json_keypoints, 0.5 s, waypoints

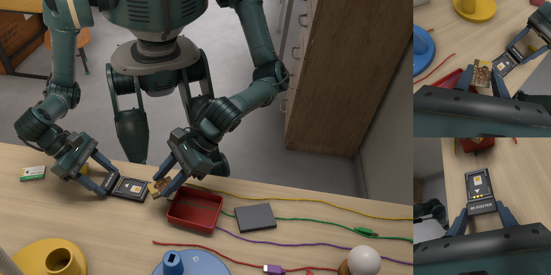R 392 -229 20, 36 57 -74, 84 -54 0, 59. L 488 -105 74, 11 -70 -71, -99 -15 0, 39. Base. Camera 956 -160 676, -68 23 -70, 31 95 1
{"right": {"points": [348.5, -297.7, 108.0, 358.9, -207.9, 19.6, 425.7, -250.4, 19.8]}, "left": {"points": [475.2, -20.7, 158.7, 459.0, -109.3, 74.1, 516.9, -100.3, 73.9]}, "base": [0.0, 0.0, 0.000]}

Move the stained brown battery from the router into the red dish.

{"right": {"points": [348.6, -297.4, 107.2, 364.7, -211.5, 18.8, 419.6, -246.3, 18.8]}, "left": {"points": [477.7, 13.4, 154.4, 511.0, -68.2, 69.9, 546.8, -41.0, 69.8]}}
